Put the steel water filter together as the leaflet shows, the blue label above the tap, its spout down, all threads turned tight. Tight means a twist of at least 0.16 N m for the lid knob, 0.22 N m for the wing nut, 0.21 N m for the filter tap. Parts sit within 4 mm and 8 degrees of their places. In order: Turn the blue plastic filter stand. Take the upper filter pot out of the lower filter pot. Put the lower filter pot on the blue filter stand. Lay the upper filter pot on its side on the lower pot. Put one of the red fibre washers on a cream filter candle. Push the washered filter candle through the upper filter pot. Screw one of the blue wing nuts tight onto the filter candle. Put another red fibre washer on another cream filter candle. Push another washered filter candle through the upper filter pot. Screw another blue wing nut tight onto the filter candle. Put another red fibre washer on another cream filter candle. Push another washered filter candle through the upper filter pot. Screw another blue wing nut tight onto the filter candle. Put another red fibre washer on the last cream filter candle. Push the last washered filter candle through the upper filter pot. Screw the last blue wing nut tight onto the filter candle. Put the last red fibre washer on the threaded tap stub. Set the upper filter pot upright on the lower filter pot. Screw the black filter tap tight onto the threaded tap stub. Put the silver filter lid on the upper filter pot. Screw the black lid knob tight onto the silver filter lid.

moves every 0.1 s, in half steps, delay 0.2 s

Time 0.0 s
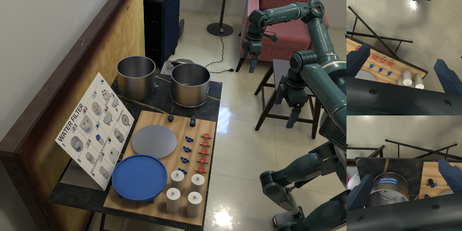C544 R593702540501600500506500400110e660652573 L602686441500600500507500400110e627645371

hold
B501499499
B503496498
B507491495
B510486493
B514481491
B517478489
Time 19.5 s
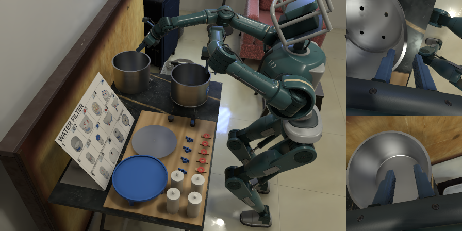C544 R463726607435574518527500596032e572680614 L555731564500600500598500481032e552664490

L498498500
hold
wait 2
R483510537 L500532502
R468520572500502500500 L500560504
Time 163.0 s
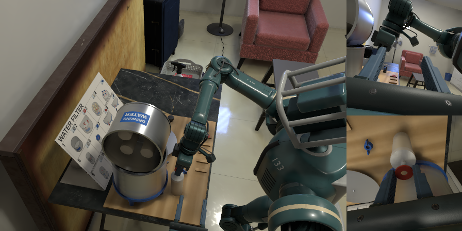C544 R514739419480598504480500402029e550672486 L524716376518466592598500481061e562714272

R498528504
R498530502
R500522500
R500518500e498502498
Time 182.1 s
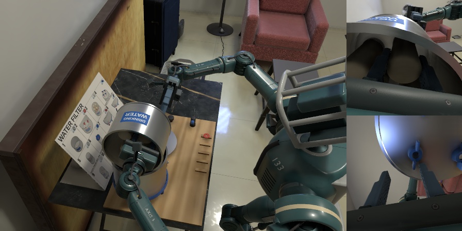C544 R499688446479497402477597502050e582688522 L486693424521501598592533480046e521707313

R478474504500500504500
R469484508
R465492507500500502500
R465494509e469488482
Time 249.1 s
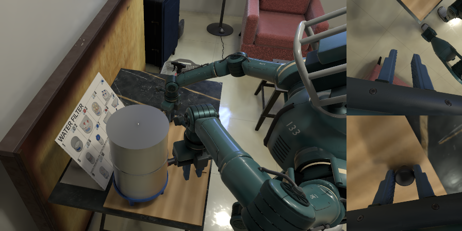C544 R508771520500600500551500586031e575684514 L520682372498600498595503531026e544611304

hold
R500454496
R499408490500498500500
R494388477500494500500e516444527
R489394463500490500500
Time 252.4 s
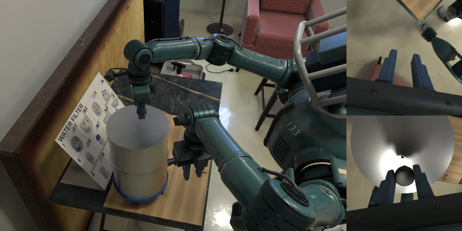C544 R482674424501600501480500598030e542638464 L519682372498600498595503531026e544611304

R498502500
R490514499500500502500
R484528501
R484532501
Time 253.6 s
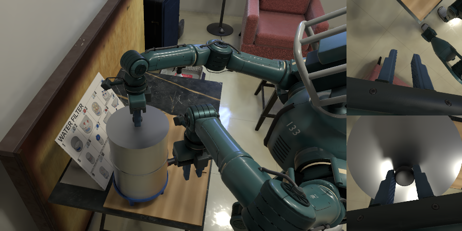C544 R478682424499600500480500598030e541642463 L520682372498600498595503531026e544611304

R500502502498618500500
R500502502498618500500
R500502500498618500500
R502502500498618502500e500496504
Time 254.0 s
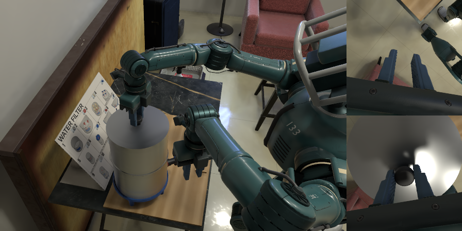C544 R478682425499600501553500585030e541641463 L520682372498600498595503531026e544611304

R500502500498618502500
R500502500498618500500
R500502500498618500500e500496502
R500502500500618500500
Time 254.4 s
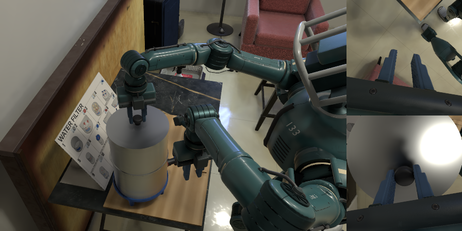C544 R479682425500600501599500515030e541641463 L520682372498600497595503531026e544611304

R500502500500618500500
R500502498500618500500
R500502498498618500500e500494500
R500502498498618500500
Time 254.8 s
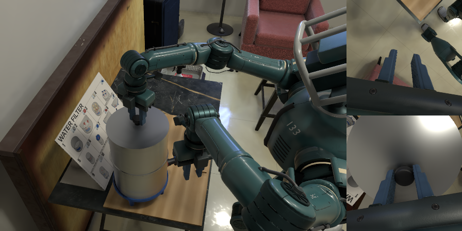C544 R479682425500600501576500435030e541641463 L520682372498600498595503531026e544611304

R500502498498618500500
R498502500498618500500
R498502500498618500500e504492502
R498502500498618500500
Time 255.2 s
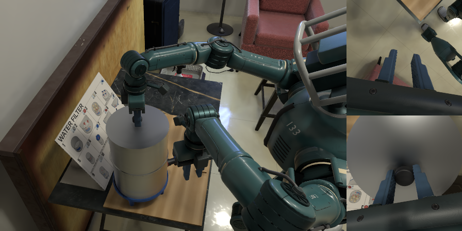C544 R479682424500600500500500400030e541640463 L520682372498600498595503531026e544611304

R498502500498618502500
R498502498498618502500
R498502500498616502500e502494504
R498502500498618502500
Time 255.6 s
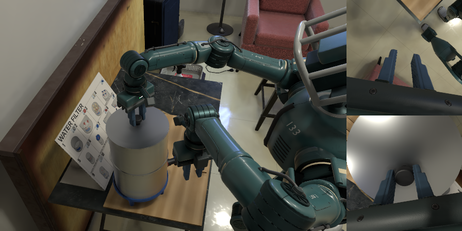C544 R479682424500600500424500435030e542639463 L520682372498600498595503531026e544611304

R498502500498618502500
R498500500498618502500
R500500500498610502500e502490504
R500500500500570500500
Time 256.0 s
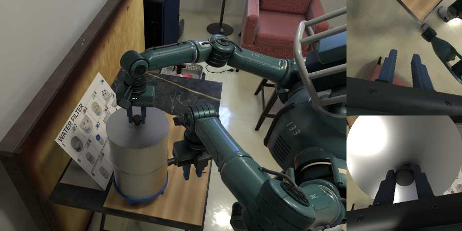C544 R478682424500600500401500516030e542638463 L520682372498600498595503531026e544611304

R500500500500526500500
hold
hold
R500500500500500500510
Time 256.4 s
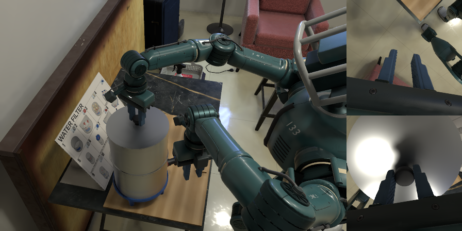C544 R478682424499600500422500563030e542637463 L520682372498600498595503531026e544611304

R500500500500500500509
hold
hold
R500500500500492500500
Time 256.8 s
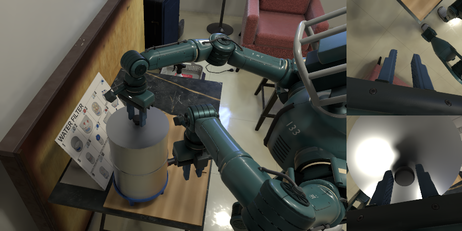C544 R478682424499600500423500563039e542637463 L520682372498600498595503531026e544611304

R500500500500450500500
R500502500500406500500
R502502500502384500500
R502500500502378500500e500500500
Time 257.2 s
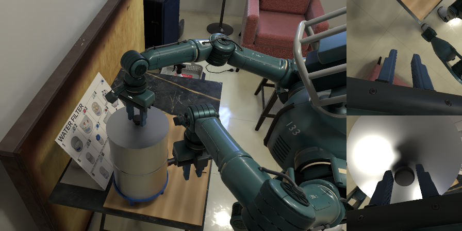C544 R478682424499600499414500551039e542637463 L520682372498600498595503531026e544611304

R500498500500378500500
R500498500500378500500
R502502500500380500500
R502502500502380500500e500502500
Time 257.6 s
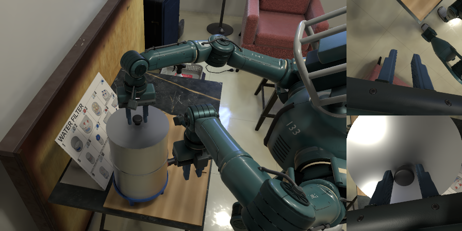C544 R479682424500600499405500468039e542638463 L520682372498600498595503531026e544611304

R500500502502378500500
R500498500500378500500
R500500500500378500500
R500500502500380500500e502498500
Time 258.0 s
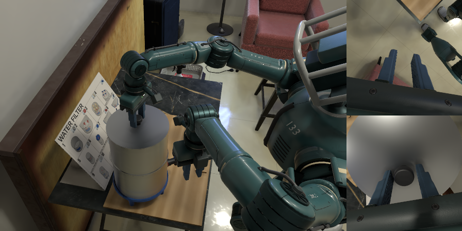C544 R479682424500600500465500406039e542639463 L520682372498600498595503531026e544611304

R500500502502380500500
R500500502502380500500
R500500500500380500500
R498500500500378500500e500502500
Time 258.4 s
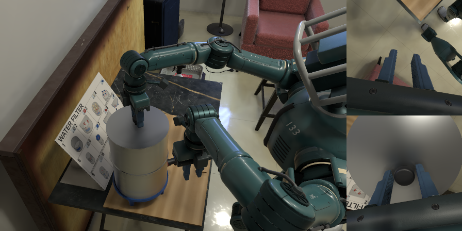C544 R479682425501600500551500414039e541640463 L520682372498600497595503531026e544611304

R498500500502378502500
R498500500502378502500
R500502500500380500500e500500502
R498500500502378500500
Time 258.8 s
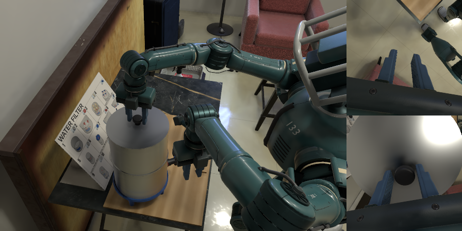C544 R478682425500600501599500485039e541641463 L519682372498600498595503531026e544611304

R498498500502380500500
R500500498502378500500
R500502500500378500500e498504502
R500500500500378500500
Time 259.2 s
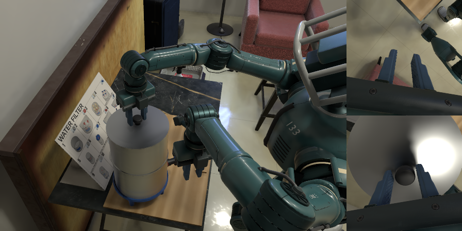C544 R478682425499600501574500567039e541641463 L520682372498600497595503531026e544611304

R498500500500380500500
R500500498502388500500e500498498
R500500498500428500500
R500498500500472502500
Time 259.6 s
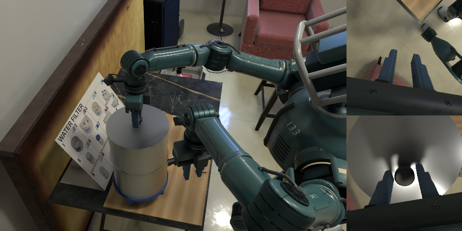C544 R478682424499600500495500600039e541643464 L520682372498600498595503531026e544611304

hold
R500500500500500500500
hold
hold
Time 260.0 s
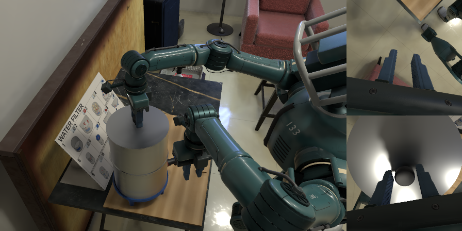C544 R478682424499600500463500593039e541642464 L520682372498600498595503531026e544611304

R500500500500500500461
hold
hold
hold
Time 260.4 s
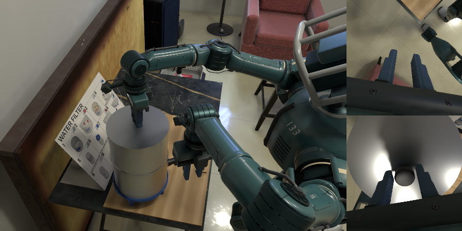C544 R478682424499600500464500593034e541642464 L520682372498600498595503531026e544611304

R500500500500508500500
R500500500500550500500
R500500500500594500500
R500500500498616500500e500496500
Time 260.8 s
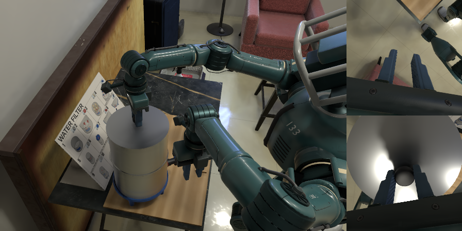C544 R478682424499600500465500594030e541642464 L520682372498600498595503531026e544611304

R500500502498620500500
R500500502498620500500
R502502500498622500500e502494502
R502502500498622500500
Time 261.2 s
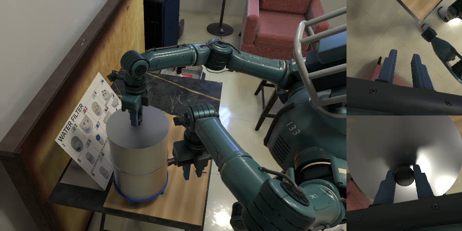C544 R478682425499600501540500592030e541642464 L520682372498600498595503531026e544611304

R500500500498622500500
R500500500498622500500
R500500500500620500500e502498500
R502500500500622500500
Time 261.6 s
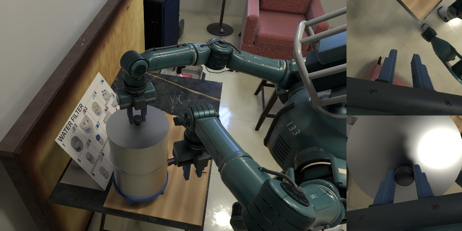C544 R478682425500600501597500526030e541641463 L520682372498600498595503531026e544611304

R500500498500622500500
R500500498498622500500e504494502
R500500498498622502500
R502500500500622500500
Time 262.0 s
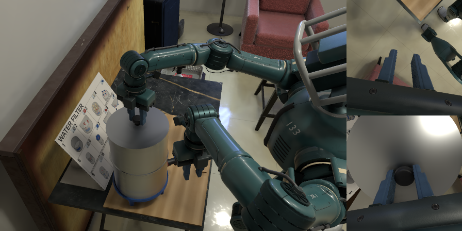C544 R479682425501600501581500442030e541641463 L520682372498600498595503531026e544611304

R500500500498620500500
R500500500498622500500e500496502
R500500498498622500500
R500500498498622500500e502492500
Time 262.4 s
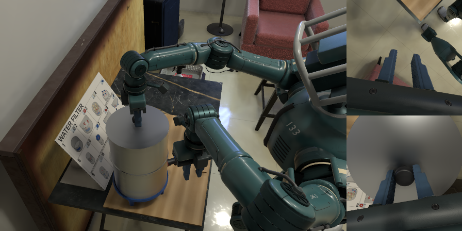C544 R479682424500600500506500400030e541640464 L520682372498600498595503531026e544611304

R500500498498620500500
R498500500498622500500
R498502500498622500500e502494502
R498502500498622502500
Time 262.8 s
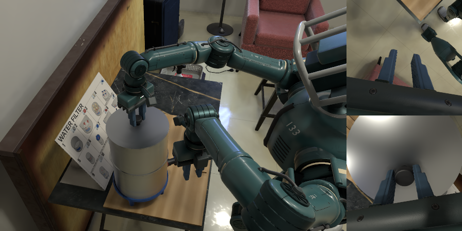C544 R479682424500600500427500432030e542639463 L520682372498600497595503531026e544611304

R498500500498622502500
R498500500498622502500
R498500500500614500500e502494498
R500500500500572500500
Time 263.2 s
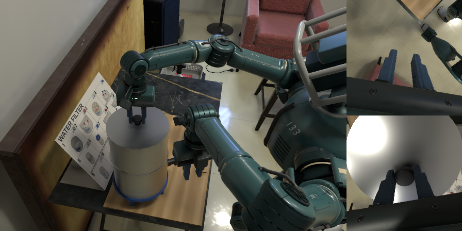C544 R478682424500600499401500514030e542638463 L520682372498600498595503531026e544611304

R500500500500528500500
hold
hold
R500500500500500500510
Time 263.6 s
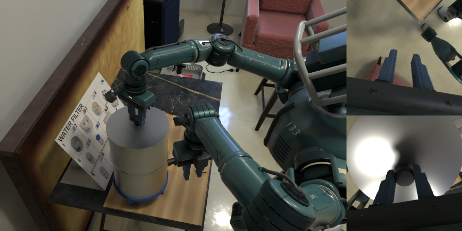C544 R478682424499600499423500563030e542637464 L520682372498600498595503531026e544611304

R500500500500500500509
hold
hold
R500500500500490500500
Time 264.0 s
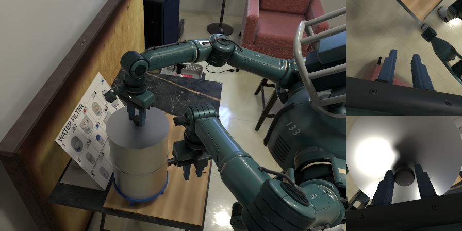C544 R478682424499600499423500564039e542637463 L520682372498600498595503531026e544611304

R500500500500450500500
R500500500500406500500
R502500500502384500500e502502502
R502500500502380502500
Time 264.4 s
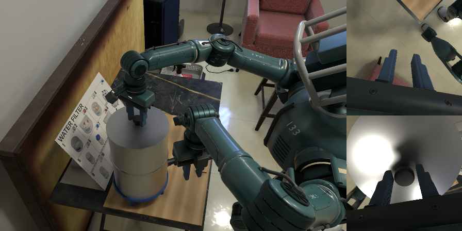C544 R478682424499600499414500551039e542638464 L520682372498600498595503531026e544611304

R500500500500380500500
R500500500500378500500e498504498
R502502500502378500500
R502500500502380500500
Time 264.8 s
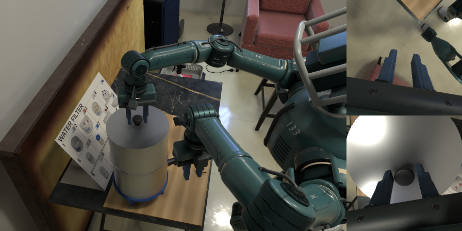C544 R479682424500600499405499468039e542639464 L520682372498600498595503531026e544611304

R502500502500380500500e498500500
R500500502500378500500
R500500502502378500500
R500502500502378500500
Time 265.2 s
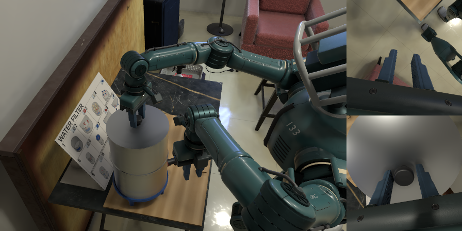C544 R479682424500600499465500406039e542640464 L520682372498600498595503531026e544611304

R498500500502378500500
R500500500500378500500e500498500
R500500500500378500500
R500500502502380500500
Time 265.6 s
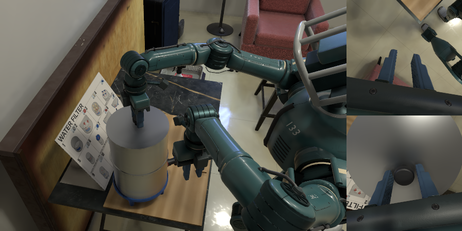C544 R479682425500600500551500414039e541641463 L519682372498600498595503531026e544611304

R498500502502378500500
R498500500500378500500e502498500
R498500500500380500500
R500500500502380502500
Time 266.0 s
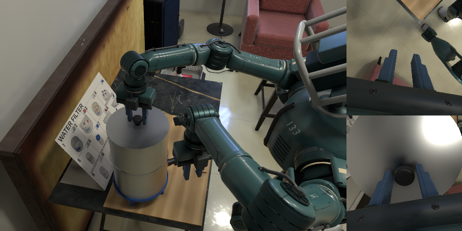C544 R479682425500600501599500485039e541641463 L520682372498600498595503531026e544611304

R500500498502378502500
R498500500500378500500
R498500500500378500500e500496500
R498500498502380500500
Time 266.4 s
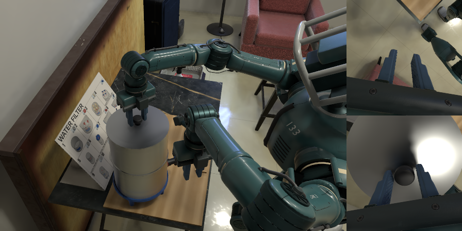C544 R478682425499600501574500567039e541642464 L520682372498600498595503531026e544611304

R500498498502378500500
R500500498500388500500
R500500500500428500500
hold
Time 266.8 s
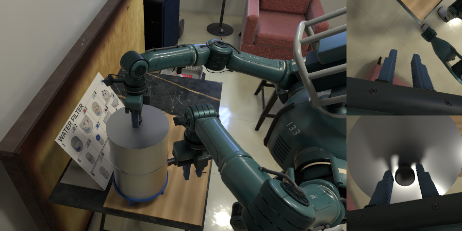C544 R478682424499600500494499600039e541642463 L520682372498600498595503531026e544611304

R500500500500496500500
hold
R500500500500500500461
hold
hold
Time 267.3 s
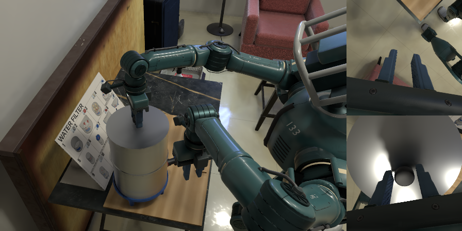C544 R478682424499600500463500593039e541643463 L520682372498600498595503531026e544611304

R500500500
R500500500500508500500
R500500500500550500500
R500500500498594500500e502494502
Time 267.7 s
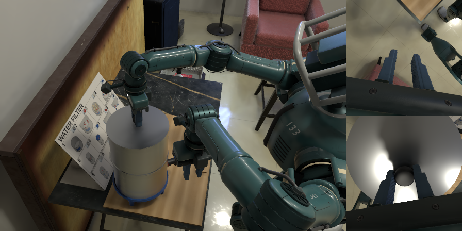C544 R478682424499600500463500593030e541643463 L520682372498600498595503531026e544611304

R500500500498616500500
R500500500498622500500
R500500500498622500500e502496502
R500500500498620500500
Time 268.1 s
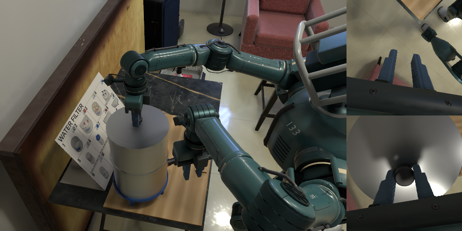C544 R478682425499600501519500598030e541642463 L520682372498600498595503531026e544611304

R500500500498622502500
R502502500500622500500
R502502500498622500500e502496502
R500500500498620502500
